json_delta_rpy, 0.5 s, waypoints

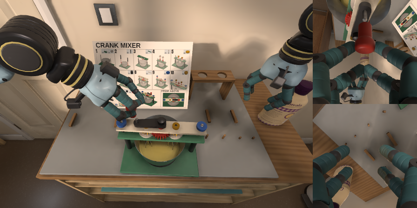R 420 -300 1113, 1 0 -100, 64 77 1, 40, tips 19 -28 131, 19 28 132, -19 28 131, -19 -28 131. L 370 53 1148, 16 -61 -77, 97 25 0, 20, tips 19 18 130, 19 -18 130, -19 -7 127, -19 5 126. Base. Head 0 50. Camera 130 0 1431, 64 0 -77, 0 -100 0

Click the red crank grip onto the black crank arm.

{"right": {"position": {"x": 0.2, "y": -0.5, "z": -0.1}, "grip": 0.37, "thumb": {"thumb_x": 0.0, "thumb_y": -0.4, "thumb_z": -0.1}, "index": {"index_x": 0.0, "index_y": -0.3, "index_z": 0.0}, "middle": {"middle_x": 0.0, "middle_y": 0.6, "middle_z": -0.1}, "ring": {"ring_x": 0.0, "ring_y": -0.1, "ring_z": 0.0}}, "left": {"position": {"x": 2.0, "y": -6.0, "z": -12.0}, "rotation": {"roll": 0.4, "pitch": 0.2, "yaw": 0.3}, "grip": 0.05, "thumb": {"thumb_x": 0.0, "thumb_y": -15.1, "thumb_z": -5.7}, "index": {"index_x": 0.0, "index_y": 24.7, "index_z": -11.0}, "middle": {"middle_x": 0.0, "middle_y": 9.5, "middle_z": -4.6}, "ring": {"ring_x": 0.0, "ring_y": -9.1, "ring_z": -4.6}}}
